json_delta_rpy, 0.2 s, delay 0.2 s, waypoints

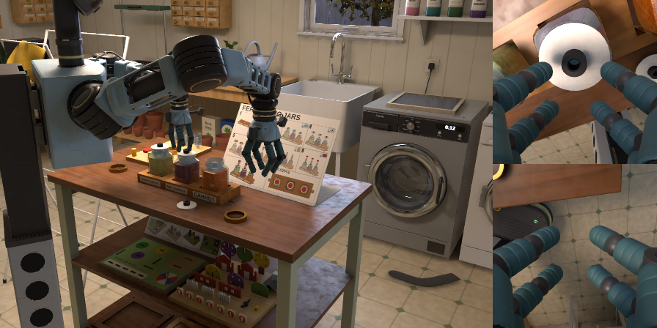R 475 -252 230, 0 0 -100, 39 -92 0, 22, tips 19 -19 131, 19 19 131, -19 19 131, -19 -19 131. L 412 227 164, 1 1 -100, 5 -100 -1, 36, tips 19 28 131, 19 -25 131, -19 -22 131, -19 22 131. Base. Camera -111 -1317 678, 42 84 -34, 89 -45 1

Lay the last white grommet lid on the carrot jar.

{"right": {"position": {"x": -0.2, "y": 0.0, "z": 0.1}, "rotation": {"roll": 0.3, "pitch": -0.6, "yaw": 0.2}, "thumb": {"thumb_x": 0.0, "thumb_y": -0.8, "thumb_z": -0.2}, "index": {"index_x": 0.0, "index_y": 0.3, "index_z": -0.4}, "middle": {"middle_x": 0.0, "middle_y": 0.1, "middle_z": -0.1}, "ring": {"ring_x": 0.0, "ring_y": -0.1, "ring_z": -0.1}}, "left": {"position": {"x": -14.0, "y": -58.7, "z": 13.9}, "rotation": {"roll": -0.6, "pitch": 0.1, "yaw": 0.6}, "grip": 0.34, "thumb": {"thumb_x": 0.0, "thumb_y": -0.4, "thumb_z": 0.0}, "index": {"index_x": 0.0, "index_y": -1.9, "index_z": 0.0}, "middle": {"middle_x": 0.0, "middle_y": -4.6, "middle_z": 0.0}, "ring": {"ring_x": 0.0, "ring_y": 4.6, "ring_z": 0.0}}, "base": {"forward": -0.2, "left": -0.7, "turn_left": 0.0}}
